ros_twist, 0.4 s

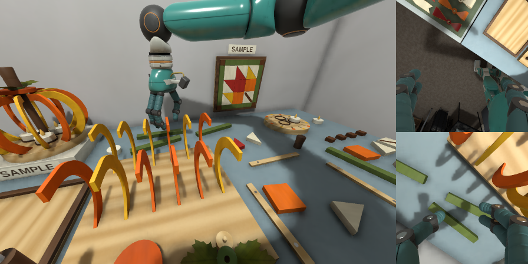R 507 -276 69, 0 -1 -100, -27 96 -1, 54, tips 0 -36 145, 12 35 147, -12 35 147. L 299 371 316, 0 0 -100, 0 -100 0, 126, tips 0 75 145, 12 -74 147, -12 -74 147. Base. Head -46 29. Camera 171 -65 235, 61 -63 -48, -72 -70 0

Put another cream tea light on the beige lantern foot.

right_twist: {linear: {x: 0.133, y: 0.244, z: -0.017}, angular: {x: 0.00, y: 0.00, z: -0.16}}
right_gripper: {position: 0.055}
right_thumb: {thumb_x: 0.000, thumb_y: 0.000, thumb_z: 0.000}
right_index: {index_x: 0.000, index_y: 0.000, index_z: 0.000}
right_middle: {middle_x: 0.000, middle_y: 0.000, middle_z: 0.000}
left_twist: {linear: {x: 0.000, y: 0.000, z: 0.000}, angular: {x: 0.00, y: 0.00, z: 0.00}}
left_gripper: {position: 0.126}
left_thumb: {thumb_x: 0.000, thumb_y: 0.000, thumb_z: 0.000}
left_index: {index_x: 0.000, index_y: 0.000, index_z: 0.000}
left_middle: {middle_x: 0.000, middle_y: 0.000, middle_z: 0.000}
cmd_vel: {linear: {x: 0.000, y: 0.000}, angular: {z: 0.000}}
head: {pan: 0.00, tilt: 0.00}
